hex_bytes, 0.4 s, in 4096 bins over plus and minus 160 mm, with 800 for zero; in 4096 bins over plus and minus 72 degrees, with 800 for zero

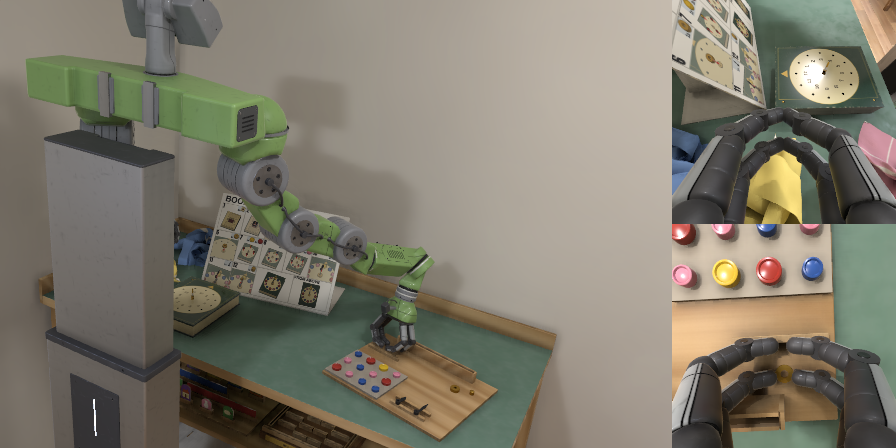R 236 1002 1597, -23 94 -25, -74 0 67, 6, tips 18 -12 131, 18 10 131, -18 15 130, -18 -15 130. L -425 877 1902, 62 71 -34, -49 0 -87, 0, tips 18 3 146, 18 -6 146, -18 -5 146, -18 5 146. Base. Camera 1816, 4 37 93, 100 -9 0

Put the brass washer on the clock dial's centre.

8027FB7EC800800800FFF8008C07968006FA7558006EC74080091973A800800800800800800FFF800800800800800800800800800800800800800800800
